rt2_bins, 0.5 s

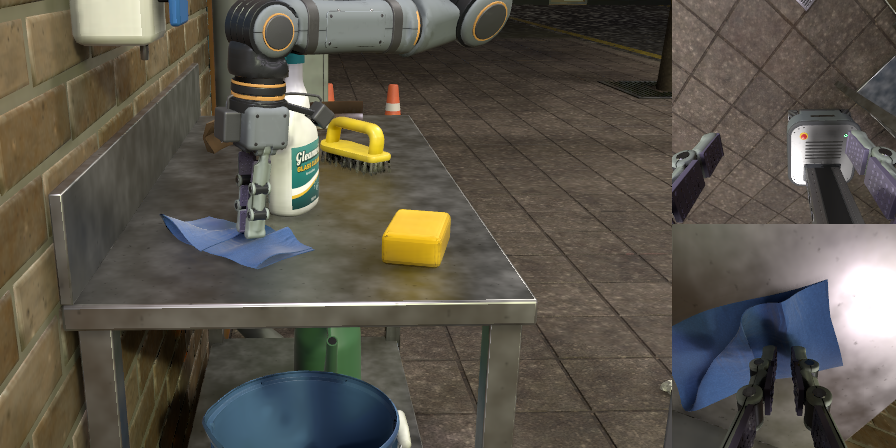R 498 -412 870, 6 -6 -100, 26 97 -4, 13. L 532 216 895, 0 0 -100, 0 -100 0, 106. Camera 1079 336 1168, -66 -68 -31, -72 70 0

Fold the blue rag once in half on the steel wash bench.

0 128 128 116 128 129 129 224 128 128 128 128 128 128 0
